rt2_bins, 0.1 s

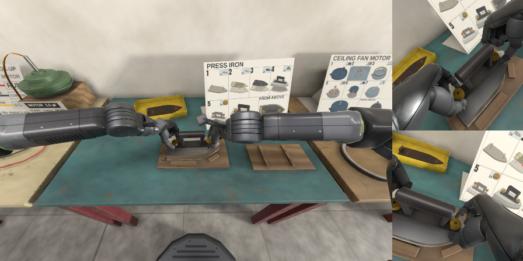R 489 -54 70, 0 28 -96, 100 -6 -1, 16, tips 15 25 125, 15 69 125, 7 43 72, -10 40 62, -21 39 57. L 481 83 72, -11 -27 -96, -93 36 1, 13, tips 16 -29 124, 15 -68 125, 7 -44 67, -10 -40 60, -22 -40 54. Base. Head 0 37. Camera 164 0 480, 68 0 -73, 0 -100 0

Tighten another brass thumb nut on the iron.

0 128 128 128 128 128 158 214 128 128 128 128 128 128 128 128 129 128 128 129 128 128 129 128 128 128 128 127 160 217 128 128 128 128 128 128 128 128 128 128 128 128 128 128 128 128 128 128 128 128
